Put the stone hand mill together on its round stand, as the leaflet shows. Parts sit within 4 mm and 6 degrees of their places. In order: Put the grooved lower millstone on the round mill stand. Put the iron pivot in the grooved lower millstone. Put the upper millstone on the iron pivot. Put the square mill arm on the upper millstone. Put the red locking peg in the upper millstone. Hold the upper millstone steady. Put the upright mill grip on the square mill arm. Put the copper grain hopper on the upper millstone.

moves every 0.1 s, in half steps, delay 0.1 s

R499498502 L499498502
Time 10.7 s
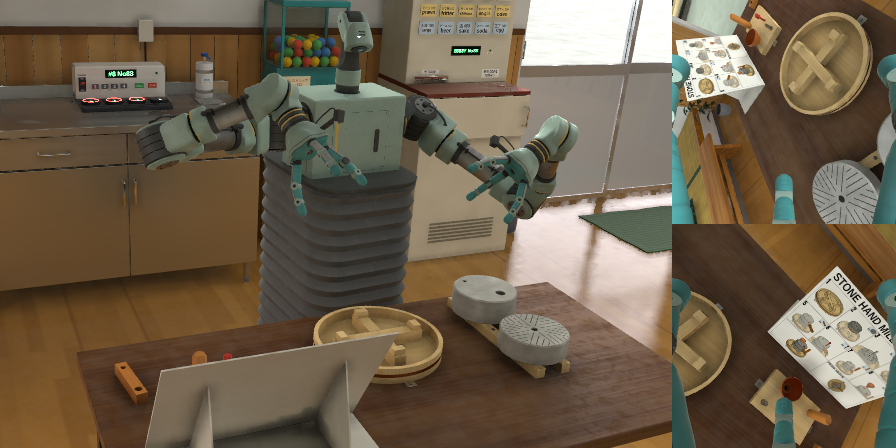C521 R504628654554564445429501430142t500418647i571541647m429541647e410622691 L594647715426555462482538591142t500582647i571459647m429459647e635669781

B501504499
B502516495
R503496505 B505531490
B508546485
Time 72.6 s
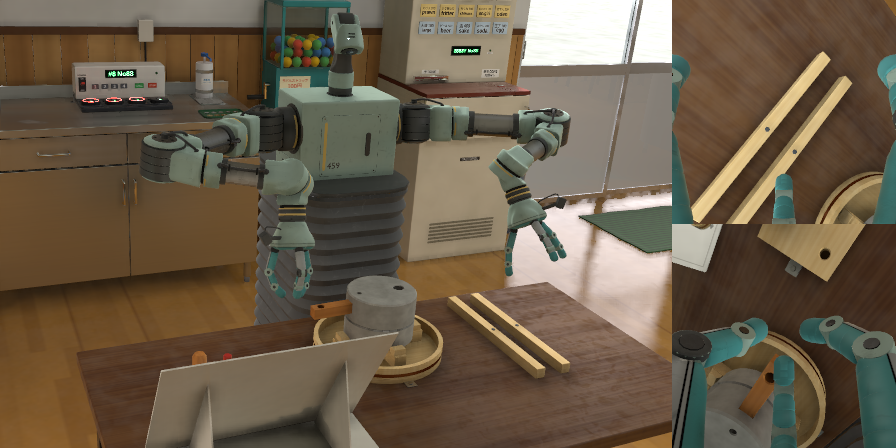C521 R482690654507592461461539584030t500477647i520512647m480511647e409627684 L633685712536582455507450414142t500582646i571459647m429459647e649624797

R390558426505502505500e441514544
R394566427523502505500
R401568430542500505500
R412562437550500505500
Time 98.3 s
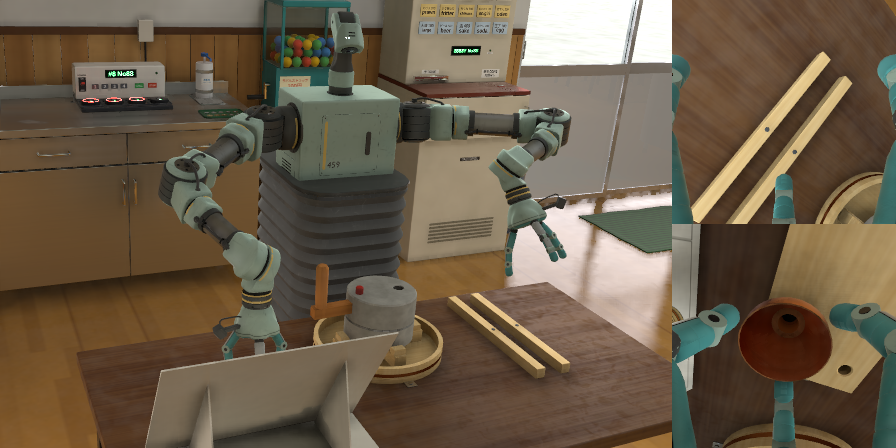C521 R472719621503599490479510597075t500455647i539523647m460523647e424638677 L633685712536582455507450414142t500582646i571459647m429459647e649624797

Rt500505500i496497500m504497500
Rt500505500i496498500m504497500
Rt500501500i499500500m505497500
Rm505498500
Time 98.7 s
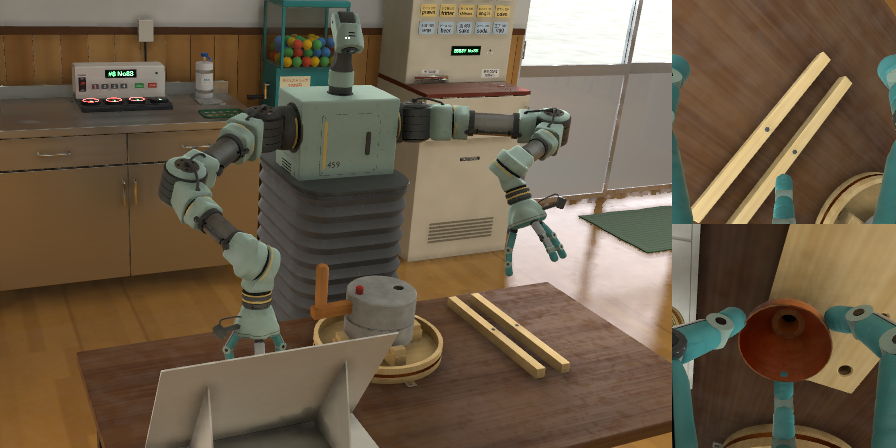C521 R472719621503599490479510597067t500459647i537522647m464520647e424638677 L633685712536582455507450414142t500582646i571459647m429459647e649624797

Rt500504499i495497499m504498499
Rt500508498i491494498m507496498
Rt500511498i487492497m511494497
R500496502
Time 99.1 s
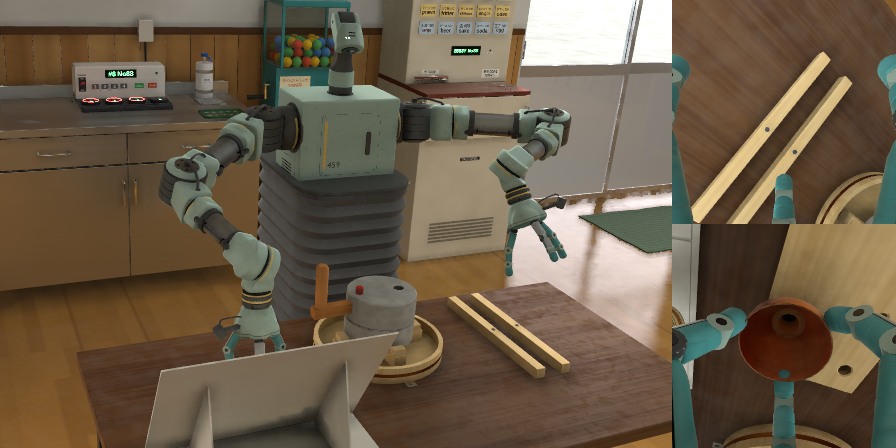C521 R472719621503599490479510597065t500460647i536521646m466520646e424638677 L633685712536582455507450414142t500582646i571459647m429459647e649624797

R500490502t500510498
R499482504i488492497
R499468504
R499454504
R500440502
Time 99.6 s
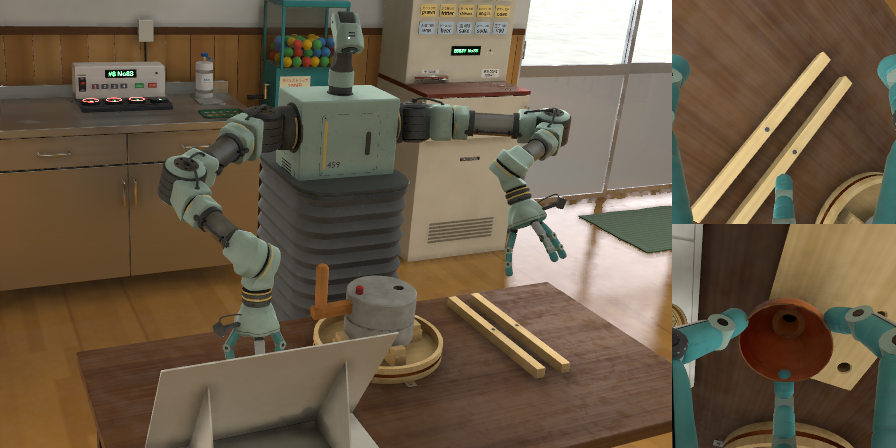C521 R471716621503599490479510597065t500460647i536521646m466520646e424636677 L633685712536582455507450414142t500582646i571459647m429459647e649624797

R503428505
R510420510
R522416521
R537418535e504452499
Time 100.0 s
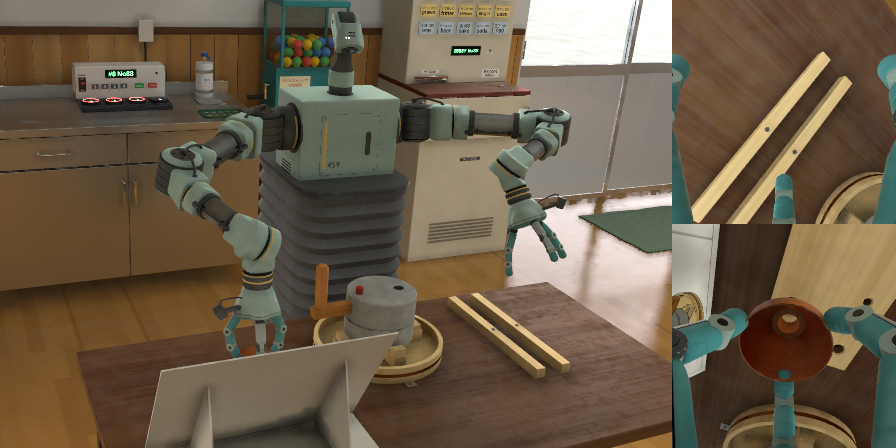C521 R472705621503599490479510597065t500460647i536521646m466520646e422630677 L633685712536582455507450414142t500582646i571459647m429459647e649624797

R554422549
R568426561
R577428569
R578428571
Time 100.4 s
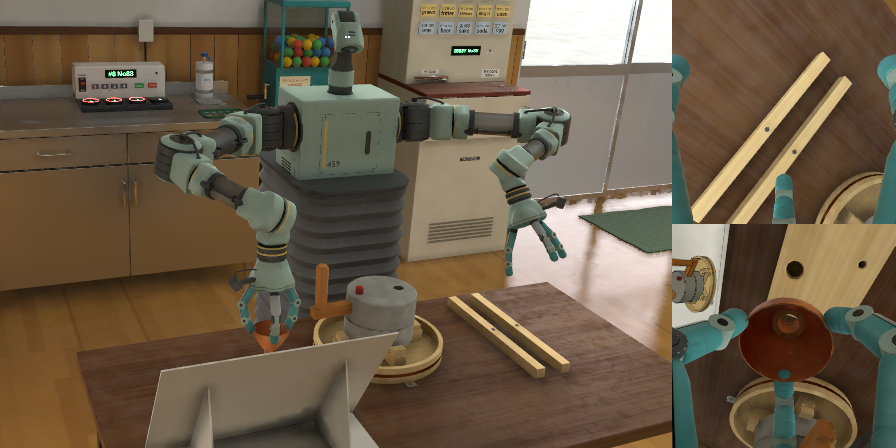C521 R479694627504599490479511597065t500460647i536521646m466520646e422624677 L633685712536582455507450414142t500582646i571459647m429459647e649623797

R580428573
R580428573i489491497
R580430573
R580430572502500500500
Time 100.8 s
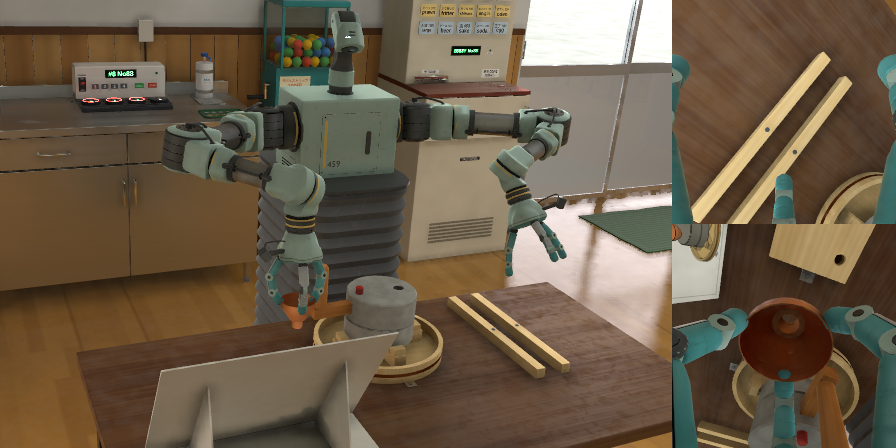C521 R494682640503599490479511597065t500460647i536521646m466520646e428616675 L633685712536582455507450414142t500582646i571459647m429459647e649624797

R580434572
R582442574
R585454579
R588468582
